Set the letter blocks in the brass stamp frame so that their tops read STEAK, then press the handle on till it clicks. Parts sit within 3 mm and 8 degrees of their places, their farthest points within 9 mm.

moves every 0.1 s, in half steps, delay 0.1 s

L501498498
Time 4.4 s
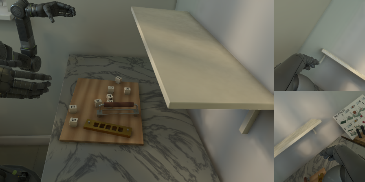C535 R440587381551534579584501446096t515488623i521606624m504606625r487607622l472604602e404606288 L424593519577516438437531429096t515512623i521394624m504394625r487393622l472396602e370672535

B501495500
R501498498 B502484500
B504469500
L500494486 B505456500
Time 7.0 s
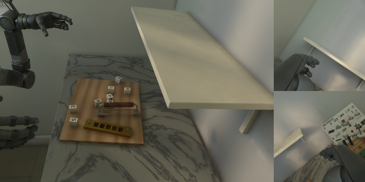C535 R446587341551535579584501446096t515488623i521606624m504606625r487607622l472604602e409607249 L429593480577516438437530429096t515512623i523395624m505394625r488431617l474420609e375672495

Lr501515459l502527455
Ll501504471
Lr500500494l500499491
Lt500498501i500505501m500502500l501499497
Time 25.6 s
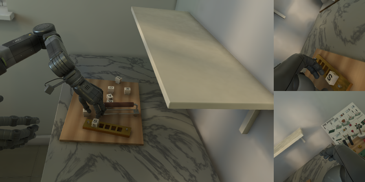C535 R446587342550535579584502446096t515488623i521606624m504606625r487607622l472604602e410607249 L475654424518597516413508549029t515475624i524431625m506431625r490460563l478460556e410612497

L482500519502540501500r500500502l500500502e458512525
L482504519503540502500r500500502
L484500520504540501500t500501500
L482502519504540501500l501501501
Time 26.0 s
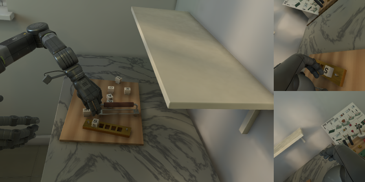C535 R446587342550535579584502446096t515488623i521606624m504606625r487607622l472604602e410606249 L472655428521597512431506573032t515476624i523429625m506430625r490460566l478460559e401614503

L482502519504540501500
L482502519506540499500
L484502520506540499500
L483502517506536499500
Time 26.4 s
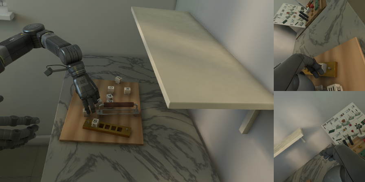C535 R446587342550535579584502446096t515488623i521606624m504606625r487607622l472604602e410607249 L469655432525597509455504589032t515477624i523429625m506429625r490460566l479461559e395617506

L484502516506534499500
L488500514506526499500
L493498507503514499500
L496498502502506501500
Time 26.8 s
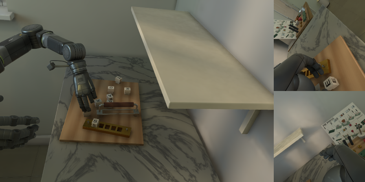C535 R446587342550535579584501446096t515488623i521606624m504606625r487607622l472604602e410607249 L466656435527596506476500597032t515477624i523429625m506429625r490460566l479461559e393619507

hold
hold
hold
L498504499
L499510497
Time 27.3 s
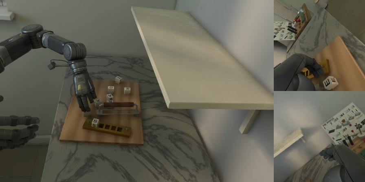C535 R446587342550535579584501446096t515488623i521606624m504606625r487607622l472604602e410606249 L466656436527596506477500597032t515477624i523429625m506429625r490460566l479461559e393619507

L499518497
L498522499t500498500i500502500m500502500
L498520499t501496500
L498516499t500499500
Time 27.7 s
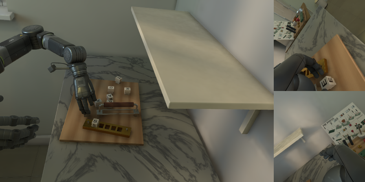C535 R446587342550535579584502446096t515488623i521606624m504606625r487607622l472604602e410606249 L466660435527596507477500597032t515476624i523430625m506430625r490460566l479461559e393620507

L498510499t500496500i500505500m500505500
L498504499
Lt500496500i500505500m500505500
Lt500497500i500505500m500505500
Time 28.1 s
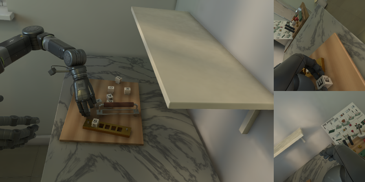C535 R446587342550535579584501446096t515488623i521606624m504606625r487607622l472604602e410606249 L466663435527596506477500597022t515472624i523435625m506435625r490460566l479461559e393620507

Lt500501500i500503500m501500500
Lt501493498i500503499m500502499r500500499
Lt501485496i499505498m500505497r500500497l500500498
Lt502479494i499508497m499509496
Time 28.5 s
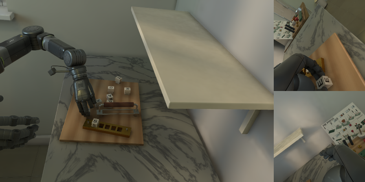C535 R446587342550535579584501446096t515488623i521606624m504606625r487607622l472604602e410606249 L466663435527596506477500597020t515472624i524437626m507437625r490460566l479461559e393620507

Lt502482494r500500497l501500497
L497486501t502481494i499510497m499510496r500500497
L497472501r500500497l501499498
L501456498499498497500r500500497l500500498e501482498
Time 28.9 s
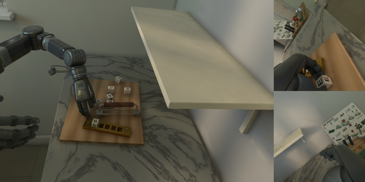C535 R446587342550535579584502446096t515488623i521606624m504606625r487607622l472604602e410607249 L466662435526596506477500597017t515469624i524437625m506437625r490460562l479461556e393620507

L502448497500496500500
L508454491499488502500r500499497l500500498
L514468487499478502500
L520482485497470501500
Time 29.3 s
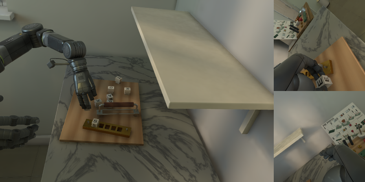C535 R446587342550535579584501446096t515488623i521606624m504606625r487607622l472604602e410606249 L467653434526596507473500596017t515469624i524437625m506437625r490460559l479461554e394617506

L524492480497464501500m500509497r499499498l500499498
L525498481497464501500
L525498481497464501500
L524498480496462499500r500498499l500499499
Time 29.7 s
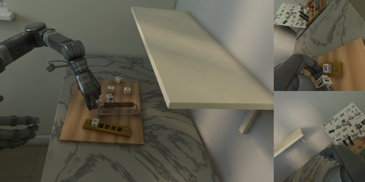C535 R446587342550535579584502446096t515488623i521606624m504606625r487607622l472604602e410606249 L472651431523597511450502587017t515469624i524437625m506437625r490458556l479459552e399614504

L524498480496462499500e530480482
L525498481497462501500
L525496481498462499500
L525496481497462498500
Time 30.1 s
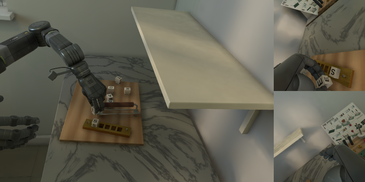C535 R446587342550535579584502446096t515488623i521606624m504606625r487607622l472604602e410607249 L478651427519597515429503570017t515469624i524437625m506437625r490457556l478458551e405611500

L525498481497462498500
L525498481496462499500
L524498480496462499500
L524498480497462498500
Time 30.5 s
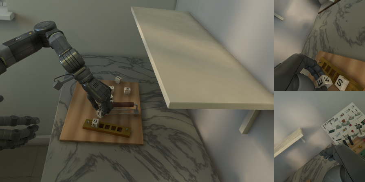C535 R446587342550535579584502446096t515488623i521606624m504606625r487607622l472604602e410607249 L483651423515597517412505547017t515469624i524437625m506437625r490457556l478458551e413608494

L523502482497464498500
L520512485497468498500e533490467
L518524488498472499500
L511524491499482497500
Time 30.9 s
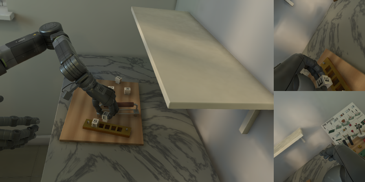C535 R446587341550535579584502446096t515488623i521606624m504606625r487607622l472604602e410607249 L489652419511598518403507522017t515469624i524437625m506437625r490457556l478458551e422606486

L503520495500492500500
L498510499500498500500
hold
hold
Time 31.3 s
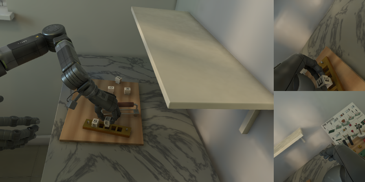C535 R446587341550535579584502446096t515488623i521606624m504606625r487607622l472604602e410607249 L490657418510598519401507514017t515469624i524437625m506437625r490457556l478458551e425607483

hold
L499500502499498497500
L499504502
L497508501
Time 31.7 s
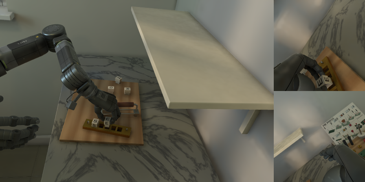C535 R446587341550534579584502446096t515488623i521606624m504606625r487607622l472604602e410607249 L490657418511598519401509513017t515469624i524437625m506437625r490457556l478458551e425607483

L497508501
L497506501
L498504503
hold
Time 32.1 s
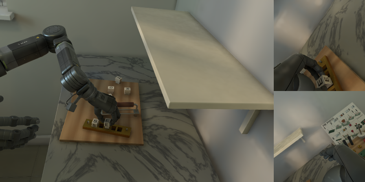C535 R446587341550535579584502446096t515488623i521606624m504606625r487607622l472604602e410607249 L490659418511598518401509513017t515469624i524437625m506437625r490457556l478458551e425608484

L495500504
hold
L497502501504498501500
L501506498507500505500i498511496
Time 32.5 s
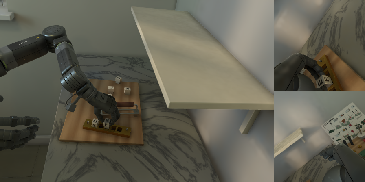C535 R446587341550535579584502446096t515488623i521606624m504606625r487607622l472604602e410607249 L490659419511598519401509513017t515469624i524437625m506437625r490457556l478458551e425609484

L501508496510500507500
L501508496510500507500
L501508496508500506500
L501508498507500505500
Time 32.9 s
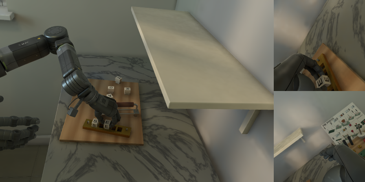C535 R446587341550535579584502446096t515488623i521606624m504606625r487607622l472604602e410607249 L490662418507597525401503513017t515470624i524438625m506437625r490457556l478458551e427608481

L500504500
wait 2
Lt501490497i499506498m500505498
Lt500499500i500501500m500501500
Lt500501500i500499500m500499500
Lt500501500i500498500m500498500
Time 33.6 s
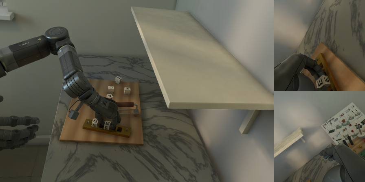C535 R446587341550534579584502446096t515488623i521606624m504606625r487607622l472604602e410607249 L491663418505596528401501513019t515471624i524437625m507437625r490457556l478458551e429608479

Lt500501500i500498500m500498500
Lt500502500i500497500m500497500
Lt500505500i500495500m500495500r500501502l500501501
Lt500504500r500502506l501502505
Li500497500r500501504l500501504
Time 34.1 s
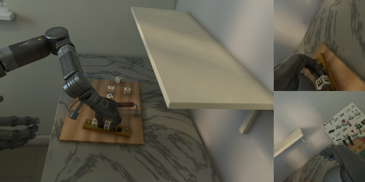C535 R446587341550535579584502446096t515488623i521606624m504606625r487607622l472604602e410607249 L491663418505596528401501513029t515475624i524432625m507431625r490457557l478459551e429608479

Lr500503504l501502503
Lr500502504l501501504
hold
Ll500499503
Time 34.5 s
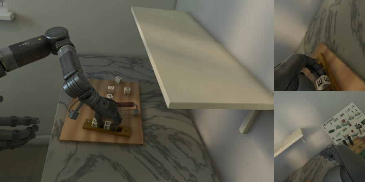C535 R446587341550535579584502446096t515488623i521606624m504606625r487607622l472604602e410607249 L491663418505596528401501513031t515476624i524430625m507430626r490460563l479461557e429608479

Lr500500502l500500501
L499490502l500500501
L499480502
L499464509
L500446522497502501500e480476515
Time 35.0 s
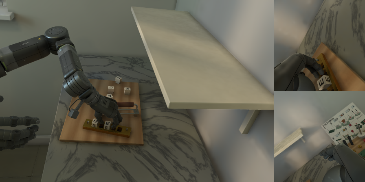C535 R446587341550535579584502446096t515488623i521606624m504606625r487607622l472604602e410607249 L491661418505596528401501513031t515476624i524430625m507430626r490460565l479461559e429607479

L500436542494506501500
L501436569490508500500
L502450589489510502500
L503466602487512501500
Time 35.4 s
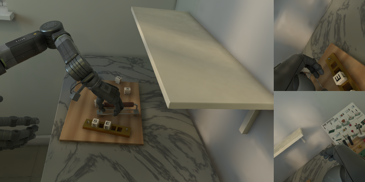C535 R446587341550534579584502446096t515488623i521606624m504606625r487607622l472604602e410606249 L491649426506597524401502517031t515476624i524430625m507430626r490460566l479461559e421604486

L503486604487514501500t500504500i500496500m500496500e431528561
L505500605487514501500e432528553
L504506603486514500500e439530543
L505510605487512498500e441532537
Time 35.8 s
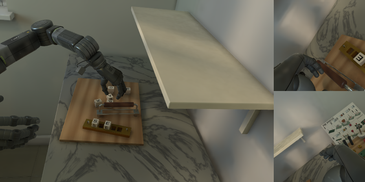C535 R446587342550535579584502446096t515488623i521606624m504606625r487607622l472604602e410607249 L492645448507599514403503526037t515479624i524427625m507427626r490460566l479461559e407609499

L503514604488512499500
L503516602488514499500
L503520604487514498500
L503518604488514496500
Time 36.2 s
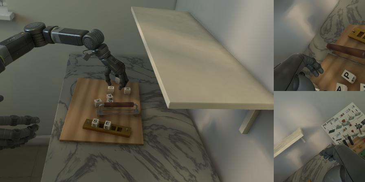C535 R446587342550535579584501446096t515488623i521606624m504606625r487607622l472604602e410607249 L493649470508600503406506534039t515480624i524426625m507426626r490460566l479461559e396616505

L504518603490514498500
L503518602490514498500
L504516596488512496500
L502514582490510498500e519504494
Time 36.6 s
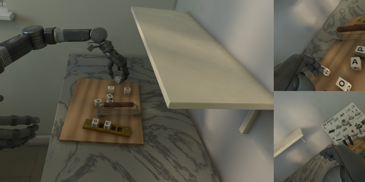C535 R446587342550535579584501446096t515488623i521606624m504606625r487607622l472604602e410607249 L494653492509599493410511543039t515480624i524426625m507426626r490460566l479461559e393620506

L502510560494508498500e518500491
L500504534
L498502513500502500500
L498500503500502500500
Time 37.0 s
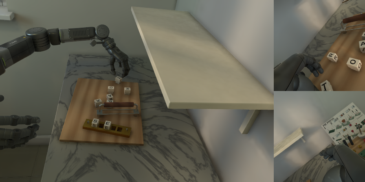C535 R446587342550535579584501446096t515488623i521606624m504606625r487607622l472604602e410607249 L495656505510599487413515547039t515480624i524426625m507426626r490460566l479461559e397621505

hold
hold
hold
hold
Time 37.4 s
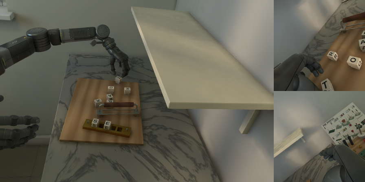C535 R446587342550535579584501446096t515488623i521606624m504606625r487607622l472604602e410607249 L495656506510599486413515548039t515480624i524426625m507426626r490460566l479461559e398621505

hold
L498494496
hold
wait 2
L498502499
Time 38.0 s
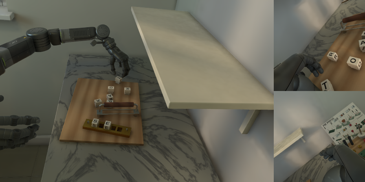C535 R446587342550535579584501446096t515488623i521606624m504606625r487607622l472604602e410607249 L495656506510599486413515548039t515480624i524426625m507426626r490460566l479461559e398621505

L497508501
L497516501
L498520499t500498500i500502500m500502500
L498520499t501495500m500503500r500499500
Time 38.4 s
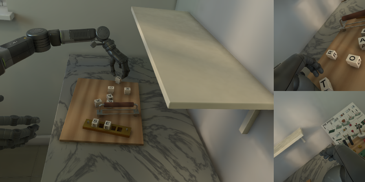C535 R446587342550535579584501446096t515488623i521606624m504606625r487607622l472604602e410607249 L495659506510599486413515547039t515480624i524426625m507426626r490460566l479461559e398622505

L498514499t500497500
L497508498t500496500i500505500m500506500
L497502498t500496500
Li500505500m500506500
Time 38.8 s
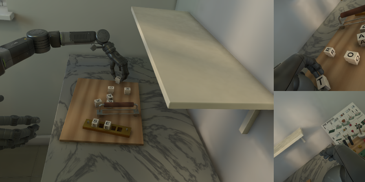C535 R446587342550535579584501446096t515488623i521606624m504606625r487607622l472604602e410607249 L495663506510599486413515548030t515475624i524430625m507431626r490460566l479461559e397623505

Lt500501500i500505500m500501500
L499498497500498500500t500497500i500501500m500502499
Lt501488498i499503499m499505498r500500499l500500499
Lt502480495i499506498m499509497r500500497l501500497
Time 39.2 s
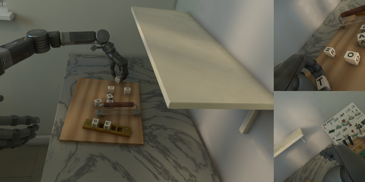C535 R446587342550535579584501446096t515488623i521606624m504606625r487607622l472604602e410607249 L495663506510599486413515547027t515475625i524433626m507433626r490459566l479461559e397623505

Lt502480493i499509497m499510496
L498494499t502480494i499511497m500512496r500500497l501499497
L498482499t501480494r500500497
L497464498l500500498
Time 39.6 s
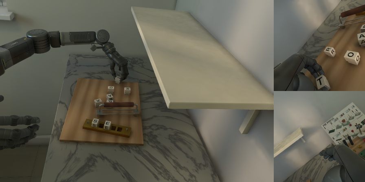C535 R446587342550535579584501446096t515488623i521606624m504606625r487607622l472604602e410607249 L495662506510599486413515547024t515473624i524434625m507434625r490460562l479460556e397623505

L497442493501498498500m499511496r500500497l500500498
L498424489501494498500
L494416477500486500500i498509498r500499497l500499498
L492420463499478502500e478472507
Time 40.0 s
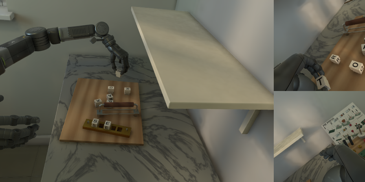C535 R446587342550535579584501446096t515488623i521606624m504606625r487607622l472604602e410607249 L495650505511599487412516544024t515473624i524434625m506434626r490460559l479460553e397621505

L491434450499470502500
L491452443499464502500r499499499l500499499
L490474437499462502500
L490490437499462502500
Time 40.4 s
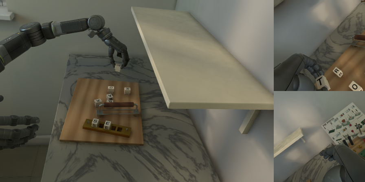C535 R446587342550535579584501446096t515488623i521606624m504606625r487607622l472604602e410607249 L494638494513599489404515522024t515473624i523434625m506434626r490458557l478459552e391616507

L491498440498462503500i499510497r500499499l500499499
L491496440496462502500
L490496437497462501500
L492498438499462502500
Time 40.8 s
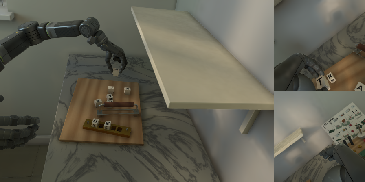C535 R446587342550535579584502446096t515488623i521606624m504606625r487607622l472604602e410607249 L492638482514599491401514495024t515473624i523434625m506434626r490457556l478458551e389616507

L492498438499460502500e524478487
L491498440497460501500
L489496439497462501500
L489498439496462502500
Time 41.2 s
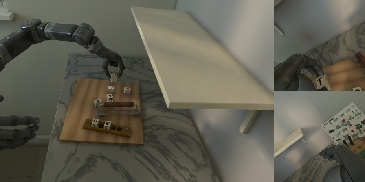C535 R446587342550535579584502446096t515488623i521606624m504606625r487607622l472604602e410607249 L490638469516599495407513467024t515473624i523434625m506434626r490457556l478458551e394612505

L491496440497462501500
L492498438497462501500
L492498438499460502500
L491498440499460502500e560464452
